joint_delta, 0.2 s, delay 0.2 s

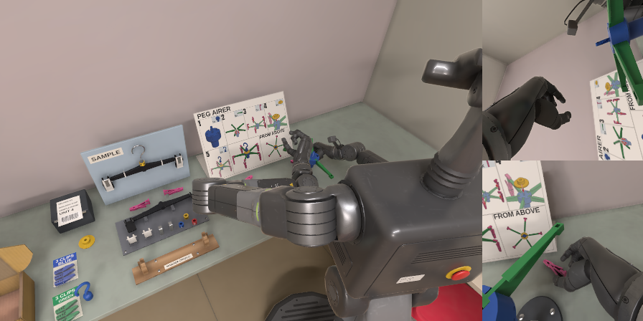R joints 36 14 -41 65 46 -34 40, 598 -24 832, 5 68 -73, 100 -8 0, 21, tips 15 21 125, 15 72 125, 6 43 74, -10 41 66, -21 39 59. L joints 53 39 -95 119 -56 -80 35, 487 114 1059, 90 44 -2, -40 79 -46, 10, tips 15 -29 124, 15 -65 126, 6 -43 74, -10 -40 66, -21 -39 60. Torso joints 369. Base. Camera -302 406 1709, 72 -11 -68, -14 -99 1

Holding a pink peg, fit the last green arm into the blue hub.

R504477492449515534471499t500500500i500500500m500500500r500500500l500500500 L500500500500500500500501t500500500i500500500m500500500r500500500l500500500 B500500500
